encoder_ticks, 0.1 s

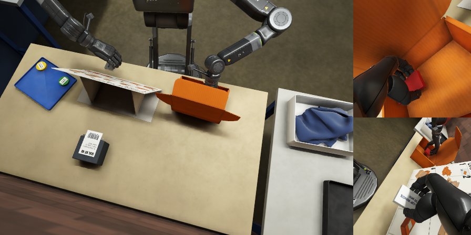R joints 73 85 -81 131 105 -53 -39, 300 -239 943, 0 1 -100, 24 97 1, 43, tips 14 18 124, 21 76 125, 4 76 125, -12 76 122, -28 72 109. L joints 71 57 -91 114 38 -60 55, 471 227 853, 2 12 -99, -97 25 1, 43, tips 16 -19 124, 21 -77 126, 4 -77 126, -13 -73 121, -28 -72 109. Torso joints 305. Base. Camera 873 129 1818, -32 -4 -95, -6 100 -2
2883,3013,1126,3536,3243,1449,1607,43,14,18,124,21,76,125,4,76,125,-12,76,122,-28,72,109,2859,2698,1016,3350,2475,1370,2679,43,16,-19,124,21,-77,126,4,-77,126,-13,-73,121,-28,-72,109,305,0,0,2048

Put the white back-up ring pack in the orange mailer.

2883,3013,1126,3535,3243,1449,1607,28,16,58,110,21,52,119,4,63,122,-12,69,120,-28,72,109,2850,2693,1013,3350,2452,1365,2688,28,18,-61,108,21,-51,119,4,-62,121,-12,-69,120,-28,-72,109,305,0,0,2048
